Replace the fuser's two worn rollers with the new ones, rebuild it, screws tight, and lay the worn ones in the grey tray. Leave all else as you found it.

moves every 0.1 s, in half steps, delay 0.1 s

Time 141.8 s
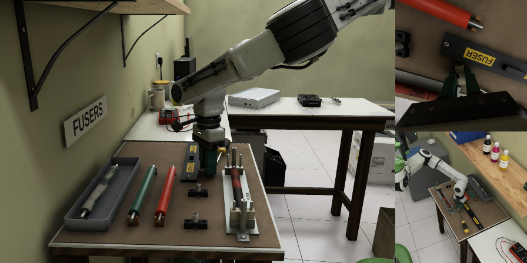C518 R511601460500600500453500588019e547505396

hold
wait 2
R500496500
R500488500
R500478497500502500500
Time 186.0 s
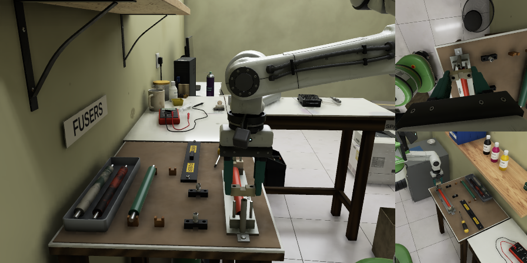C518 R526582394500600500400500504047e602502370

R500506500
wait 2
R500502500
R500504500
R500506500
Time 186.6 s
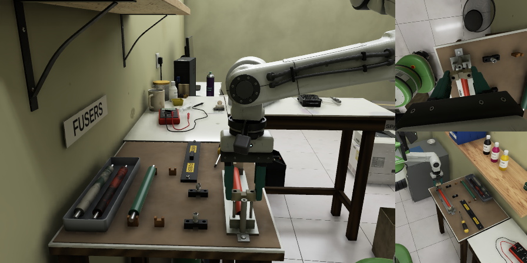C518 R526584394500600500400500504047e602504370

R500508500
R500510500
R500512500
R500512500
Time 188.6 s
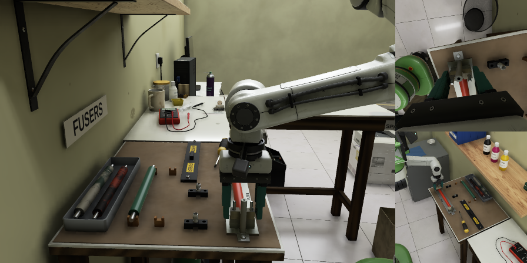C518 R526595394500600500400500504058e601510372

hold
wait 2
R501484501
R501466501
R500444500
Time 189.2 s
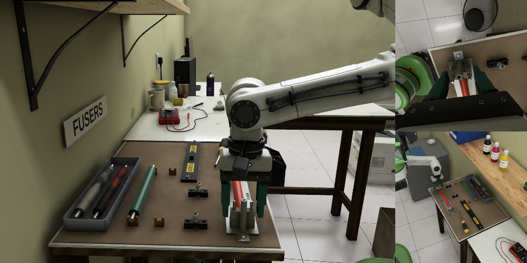C518 R526593394500600500400500504058e601509372

R496430501500500500473e499458487
R483438508
R464460520
R438482533
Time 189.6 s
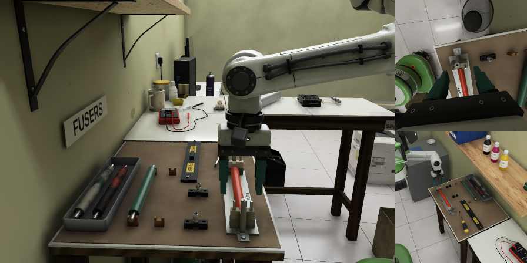C518 R524580395500600500400500504058e601502370

R421494541
R411500545
R409500546e404504532
R408500547e405498536
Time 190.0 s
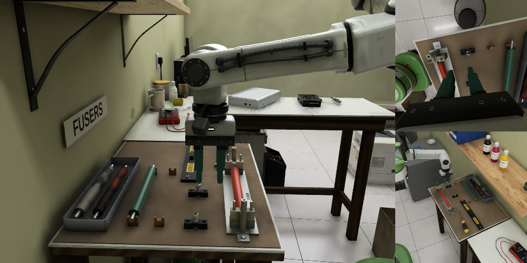C518 R507579404500600500400500504031e585503373

R408498547
R406498546
R406502546
R409508546
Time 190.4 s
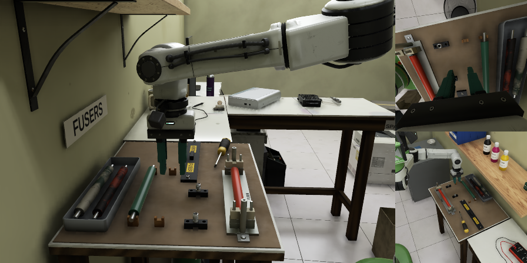C518 R487579414500600500400500504031e565503382

R416518542e424508562
R437536531499502501500e440510556
R458550520
R481548509
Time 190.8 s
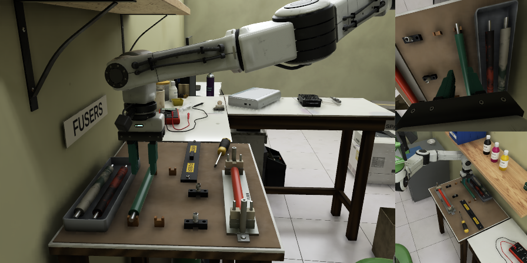C518 R472585422501600500400501505031e549505395

R493538504
R499520499
hold
hold
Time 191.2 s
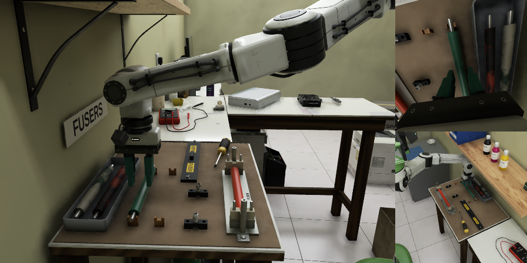C518 R470591422500600500400500505031e546509400

hold
R503516503
R504534504500498500500
R504540504
R501532501501498501469
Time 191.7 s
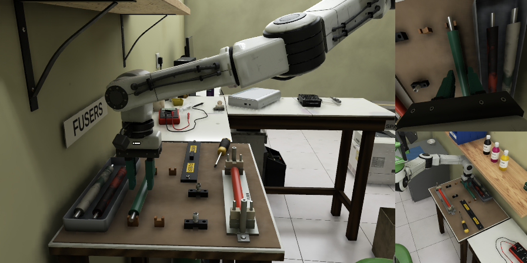C518 R471595423500600500400500504031e546511401

R500520500
R500508500500500500500
R500502500
hold
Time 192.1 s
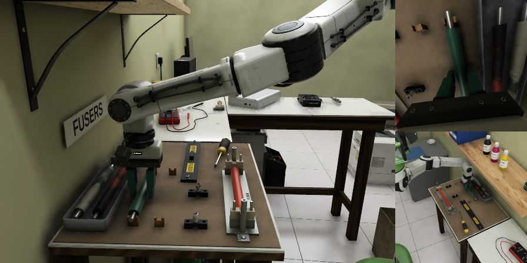C518 R471599423500600500400500504031e546514402

R500500500
hold
R500498500
R500494500
R500484500
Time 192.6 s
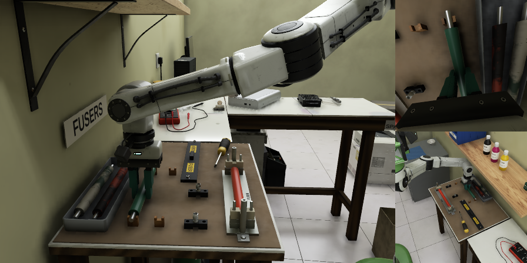C518 R471600423500600500400500504022e546514402

R503468500
R506450500
R514434501e511462468
R541430497
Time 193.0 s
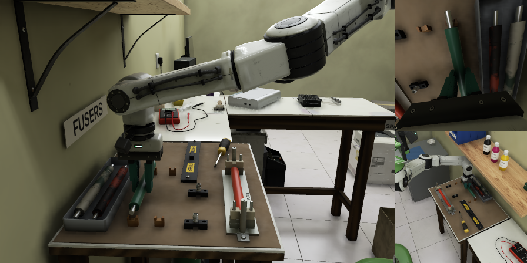C518 R471594423500600500400500504022e547512400

R570436496
R594458495
R606482497e579492441
R615496497e584498447
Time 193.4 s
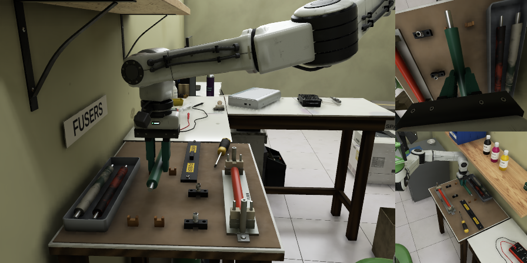C518 R484581422499600500400499504022e557505388

R615498497e584496452
R613500496
R611500496
R601500497
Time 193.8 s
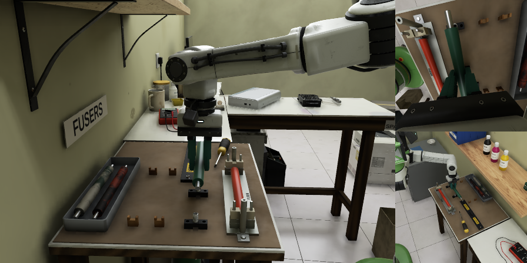C518 R507581421499600500400499504022e575504377

R586502499
R559508499
R538512500
hold
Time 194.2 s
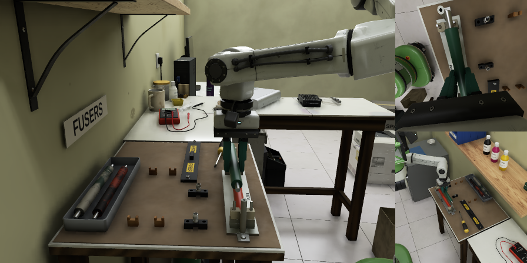C518 R525582421500600500400500504022e590505373

R506502500500502500500
hold
hold
hold
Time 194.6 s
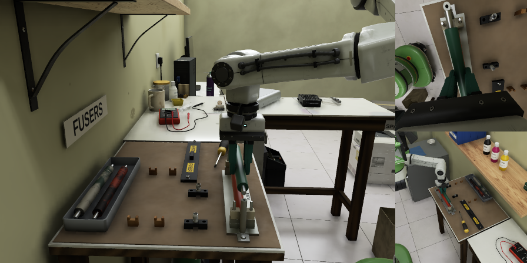C518 R527583421500600500400500505022e592506372

R500514500
R500528500e496510504
R499538501
R500538500
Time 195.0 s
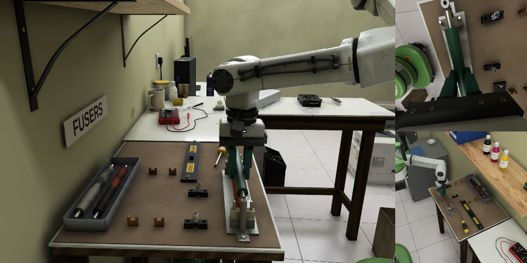C518 R527587421500600500400500504022e592507373

R500532500
R501522501
R500510500
hold
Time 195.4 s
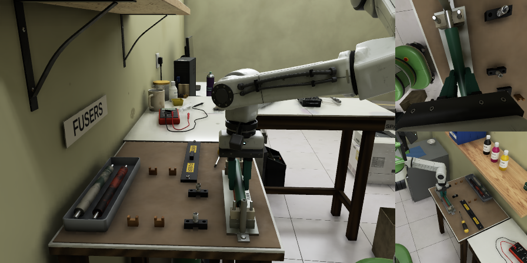C518 R527593421500600500400500504022e591510374

hold
hold
R500500500500500500512
hold
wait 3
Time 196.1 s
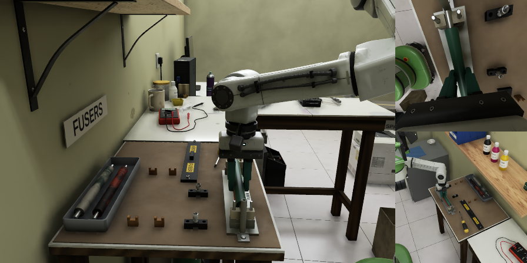C518 R527593421500600500400500505028e591511374

R501498501
hold
hold
hold
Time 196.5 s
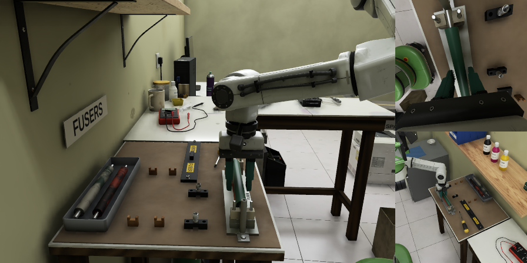C518 R527593421500600500400500505034e591511374

R500498500
R500494500
R500488500
R500482500
R500472500
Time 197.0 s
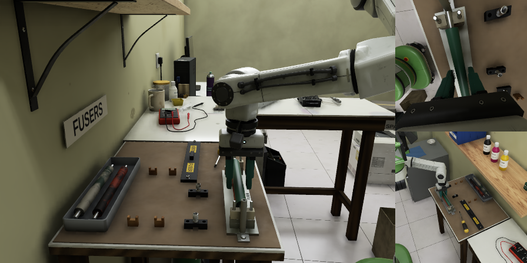C518 R527592421500600500400500504034e591510374

R492468491500500500525
R478468477
R456478456
R439488437
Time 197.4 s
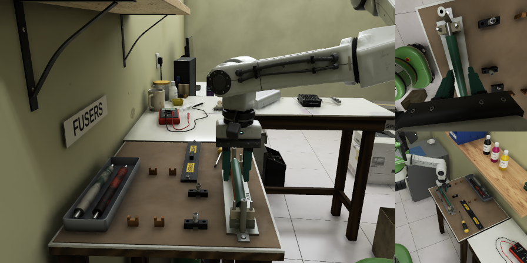C518 R524585418500600500400500505034e591507373

R428496425
R425500422
R431510431e460498513
R444528443e463508516
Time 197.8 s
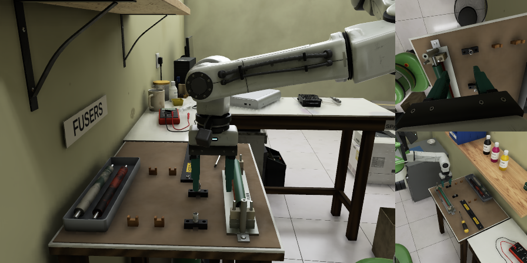C518 R509585402500600500400500504059e585505374

R463540460e473516514
R482542481
R495530494
hold
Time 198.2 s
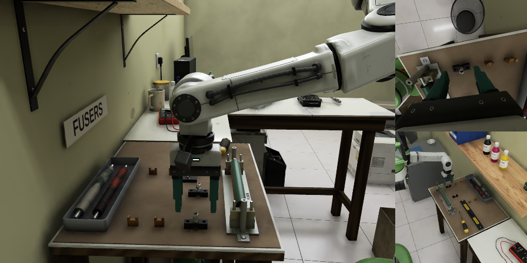C518 R502592395500600501400500505059e579508377

hold
hold
hold
R501516501
R501534504
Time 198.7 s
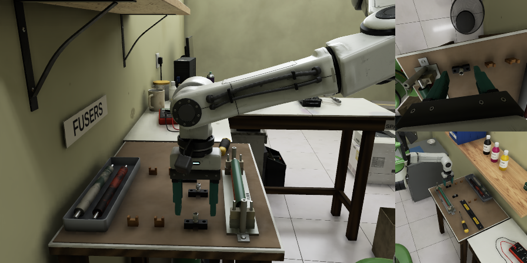C518 R502593395500600500400500505059e579509377

R501538504
R500530503500500500460
R500518500500500500460
R501510501500500500460
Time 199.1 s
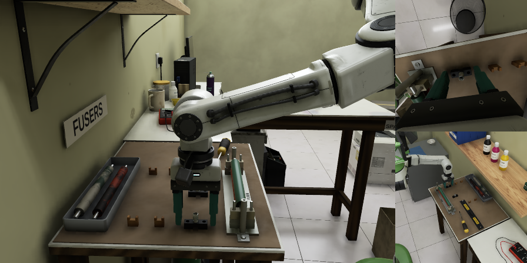C518 R502600396500600500400500504059e578513379

hold
R500500500500500500460
R500500500500500500490
R500498500500500500490
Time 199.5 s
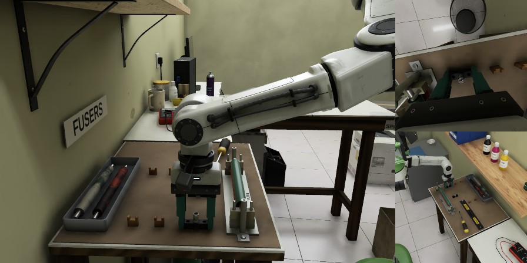C518 R502601396500600500400500504048e578513379

R500498500500500500490
R500494500
R500488500
R500476500
R500456500
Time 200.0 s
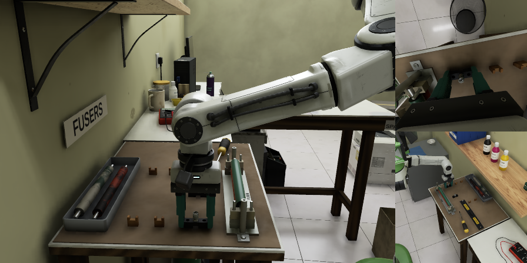C518 R502600396500600500400500504047e578513379

R503436500
R517420498e519452477
R537418499e536448472
R567438496e562460470
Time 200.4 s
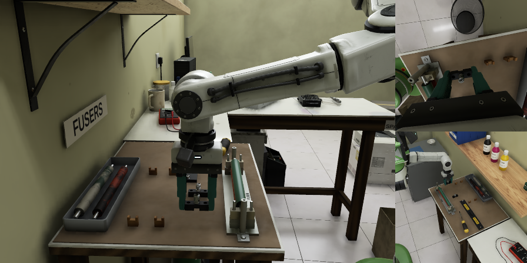C518 R504588396500600500400500504047e581506376

R589468496e583476472
R592492497
R578506496
R547520498
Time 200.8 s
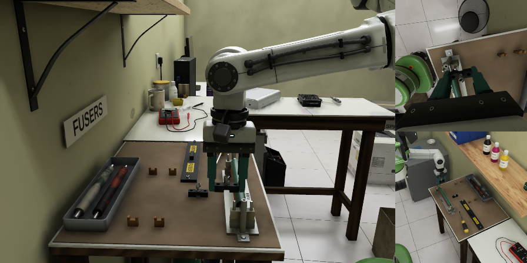C518 R520580395499600500400499504047e596500370

R520528498
R503520500
hold
R500500500
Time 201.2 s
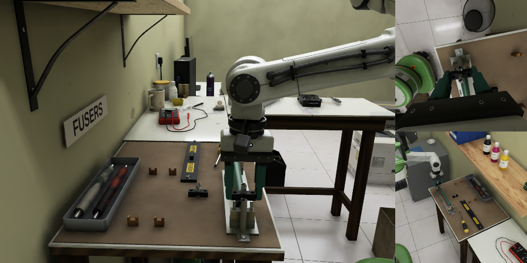C518 R526584394500600500400500504047e602503370

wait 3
R500502500
R500506500
R500510500
R500510500
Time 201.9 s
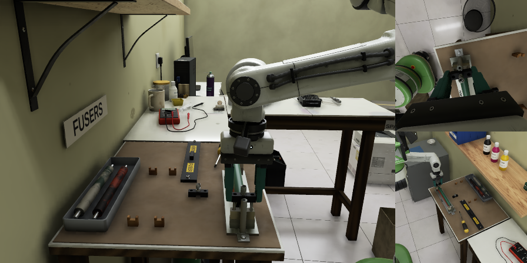C518 R526585394500600500400500504047e602503370

R500508500
R500508500
R500510500
R500510500
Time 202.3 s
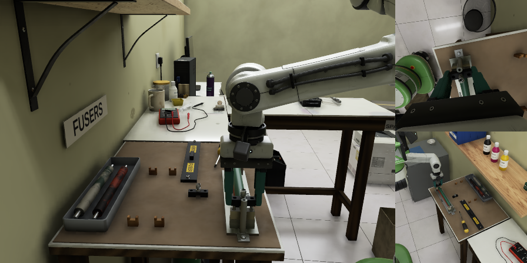C518 R526587394500600500400500504047e601504371

R501510501
R501510501
R500510500
R500506500500500500511
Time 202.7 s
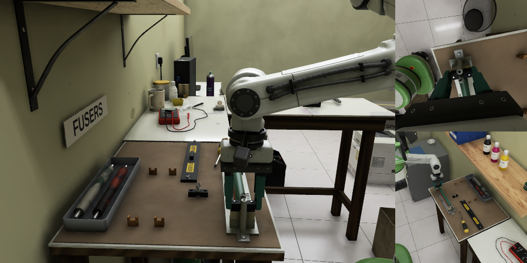C518 R526590394500600500400500504047e601506371

hold
R500500500
hold
hold
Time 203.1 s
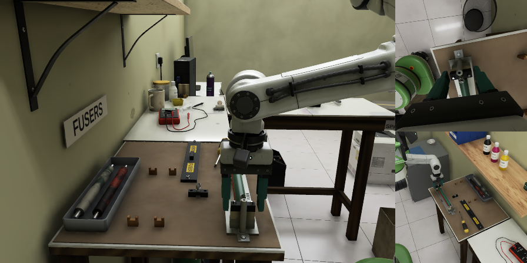C518 R526590394500600500400500504058e601506371

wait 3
R500490500
R500478500
R500462500
R498454504
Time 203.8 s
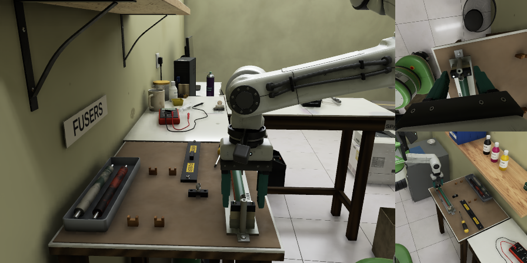C518 R526587394500600500400500504058e601505371

R489456518
R477468537e469482499
R461482561
R450492576
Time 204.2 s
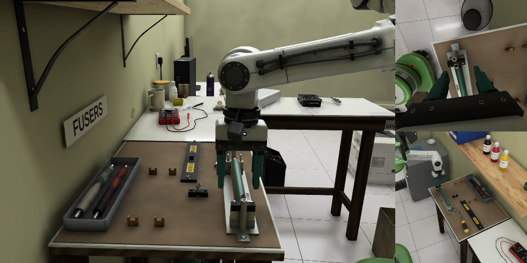C518 R523579400500600500400500504058e599501370

R444498587
R443502591
R444514587
R449530580e421522538
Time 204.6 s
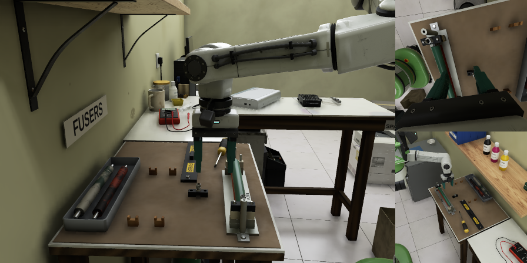C518 R511579418500600500400500504058e582503374

R462548559
R477556537
R491552517
R495538507
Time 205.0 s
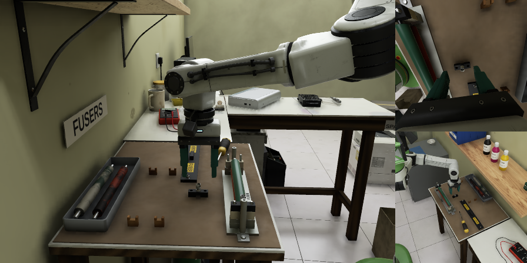C518 R504590428500600500400500504058e570509382

R499520501
hold
R501500499
hold
hold
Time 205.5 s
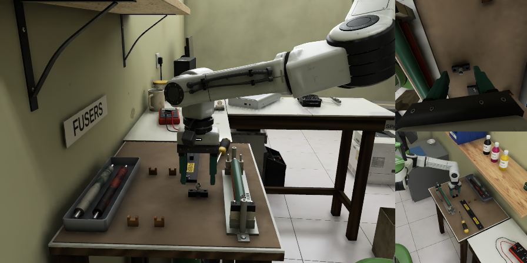C518 R504593429500600500400500504058e569512383

R500516500
R500534500500502500500
R501538501
R500530500500502500460
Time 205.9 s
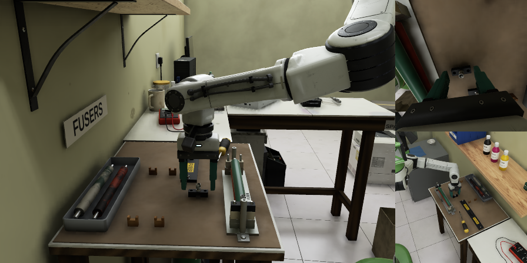C518 R504598429500600500400500505058e569514384

R500518500500500500460
R499508501500500500460
hold
R500500500500500500460
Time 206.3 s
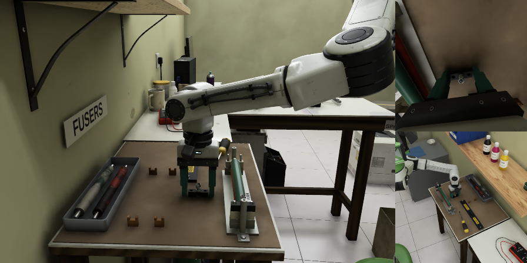C518 R504601429500600500400500506051e569517385

R500500500500500500460
R500500500500500500490
R501498501500500500490
R501496501500500500490
R500488500
R500476500
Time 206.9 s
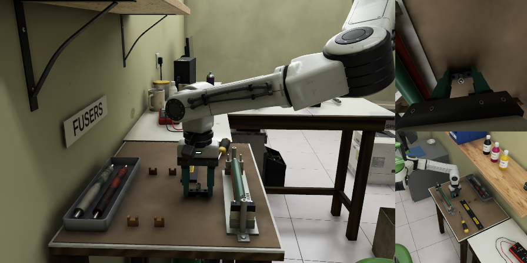C518 R504601429500600500400500506047e569517385

R503456503e499472487
R507438507e499462484
R519424521
R535422538
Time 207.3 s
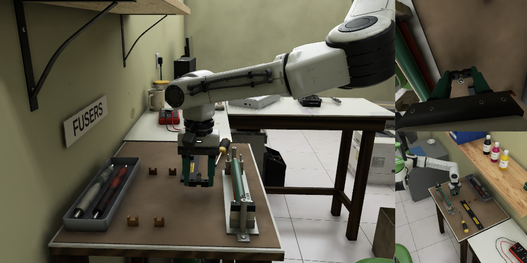C518 R504593430500600500400500506047e569512383

R550440557500498500500
R561462572
R569484581
R571496579e487514512
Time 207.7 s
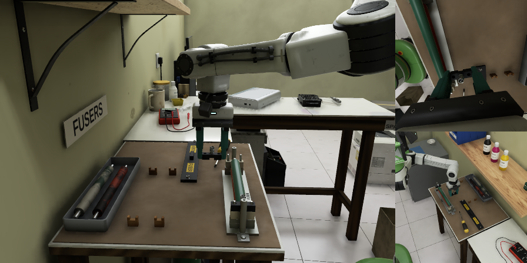C518 R514580441500600500400500505047e570507381

R564504572e484516515
R551508559
R531518537
R512526516
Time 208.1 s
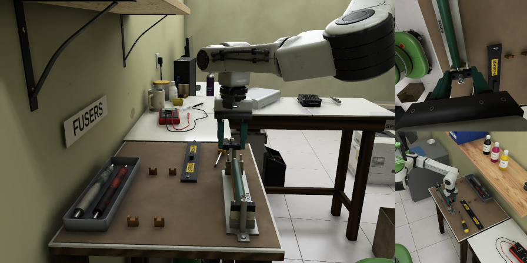C518 R527580455500600500400500505047e567511384

R503520503
hold
hold
hold
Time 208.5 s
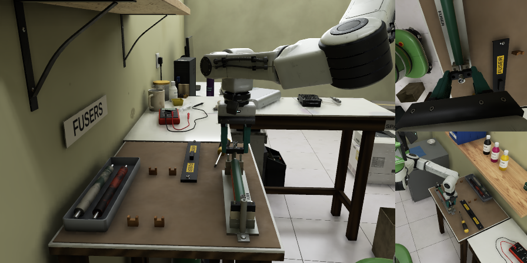C518 R529584457500600500400500505047e567513385

R500500500
R500504500
R500506500
R500508500
R500508500
R500510500
